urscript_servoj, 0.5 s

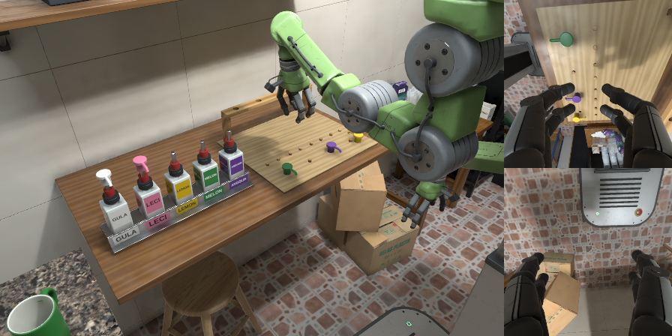R joints -3 -49 45 75 156 84 69, 252 -188 713, 0 0 -100, 0 100 0, 126, tips 18 -74 147, 18 74 147, -18 74 147, -18 -74 147. L joints 0 -5 88 32 129 152 -58, 531 152 1079, 1 -19 -98, 100 0 1, 39, tips 18 28 146, 18 -28 146, -18 -28 147, -18 28 146. Torso joints 794. Base. Camera -244 773 1584, 70 -41 -58, -53 -85 -3
servoj([-0.0582, -0.8591, 0.7790, 1.3115, 2.7199, 1.4609, 1.2081]) # right
rq_move(0) # right
set_thumb([0.018, -0.074, 0.147]) # right
set_index([0.018, 0.074, 0.147]) # right
set_middle([-0.018, 0.074, 0.147]) # right
set_ring([-0.018, -0.074, 0.147]) # right
servoj([0.0031, -0.0932, 1.5424, 0.5637, 2.2456, 2.6475, -1.0185]) # left
rq_move(176) # left
set_thumb([0.018, 0.028, 0.146]) # left
set_index([0.018, -0.028, 0.146]) # left
set_middle([-0.018, -0.028, 0.147]) # left
set_ring([-0.018, 0.028, 0.146]) # left
set_torso([0.794])
set_base([0.000, 0.000, 0.0000])

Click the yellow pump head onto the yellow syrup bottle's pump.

servoj([-0.0574, -0.8590, 0.7792, 1.3113, 2.7203, 1.4610, 1.2070]) # right
servoj([-0.2605, -0.0532, 1.4618, 0.5153, 2.3140, 2.5655, -1.2090]) # left
rq_move(175) # left
set_thumb([0.019, 0.027, 0.147]) # left
set_ring([-0.018, 0.027, 0.147]) # left
set_base([0.000, 0.000, -0.0002])
